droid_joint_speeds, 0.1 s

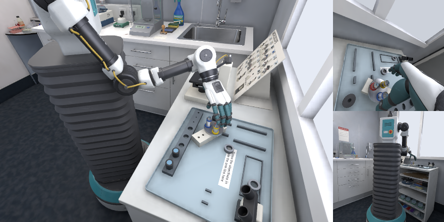R joints 21 1 85 -35 -93 67, 492 -334 933, 0 0 -100, 29 -96 0, 96, tips 15 -9 124, 21 103 125, 4 103 125, -12 103 122, -28 102 104. Torso joints 449. Base. Camera 224 -801 1382, 11 76 -65, 99 -16 -3

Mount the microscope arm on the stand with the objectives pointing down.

[-0.17, 0.08, 0.24, 0.21, 0.07, -0.26, 0.00, 0.000, 0.000, 0.000, 0.000, 0.000, 0.000, 0.000, 0.000, 0.000, 0.000, 0.000, 0.000, 0.000, 0.000, 0.000, 0.000, 0.000, 0.000, 0.00]
